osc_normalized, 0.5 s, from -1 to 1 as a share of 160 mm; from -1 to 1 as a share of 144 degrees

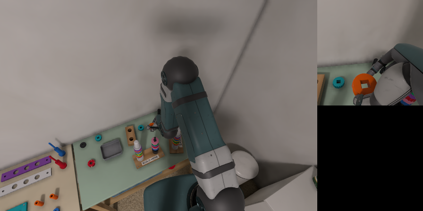R 510 140 219, 15 44 -88, 95 -32 0, 26, tips 15 18 124, 15 73 125, 7 44 63. Base. Camera 15 164 1033, 62 -8 -78, -12 -99 0

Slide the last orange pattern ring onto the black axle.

[-0.434, -0.056, 0.129, 0.000, 0.001, 0.006, 0.78, 0.000, 0.000, 0.000, 0.000, 0.000, 0.000, 0.000, 0.000, 0.000, 0.000, 0.000, 0.000]
